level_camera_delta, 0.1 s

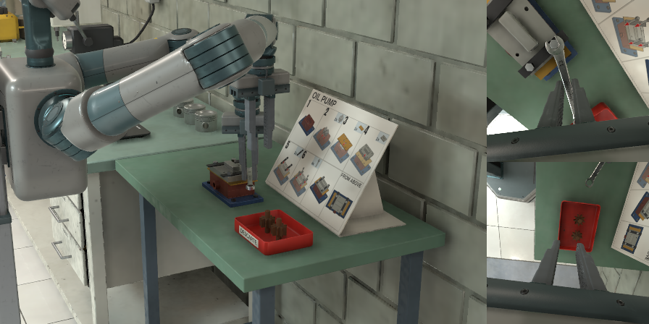R 36 514 1695, 0 100 0, 91 0 41, 30. L 14 664 1910, 3 100 0, 99 -3 -11, 15. Camera 756, 0 31 95, 100 0 0

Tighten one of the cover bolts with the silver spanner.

R498499500500500500500 L475500503501527504485
